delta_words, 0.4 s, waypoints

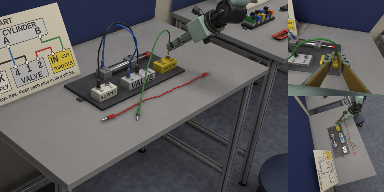R 195 857 1814, -52 69 51, 69 -2 72, 12. Camera 977, 4 52 85, 100 -8 0

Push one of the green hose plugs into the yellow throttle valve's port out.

R down 7 away 1 close 12
